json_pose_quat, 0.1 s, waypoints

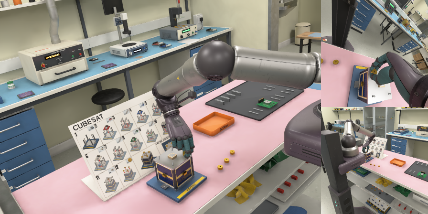R 468 233 988, 0 0 -100, -94 34 0, 9, tips 15 36 124, 24 56 125, 6 63 125, -10 43 56, -22 42 51. Base. Camera -223 833 1585, 73 -55 -41, -64 -75 -14
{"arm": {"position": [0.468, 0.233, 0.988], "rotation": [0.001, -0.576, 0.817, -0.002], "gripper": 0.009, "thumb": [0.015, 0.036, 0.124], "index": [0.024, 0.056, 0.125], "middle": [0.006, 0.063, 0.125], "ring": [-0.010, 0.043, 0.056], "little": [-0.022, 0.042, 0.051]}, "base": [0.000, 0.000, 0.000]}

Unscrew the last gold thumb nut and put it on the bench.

{"arm": {"position": [0.469, 0.236, 0.988], "rotation": [0.000, -0.732, 0.681, -0.002], "gripper": 0.000, "thumb": [0.011, 0.058, 0.115], "index": [0.022, 0.048, 0.121], "middle": [0.005, 0.051, 0.120], "ring": [-0.010, 0.042, 0.056]}, "base": [0.000, 0.000, 0.001]}
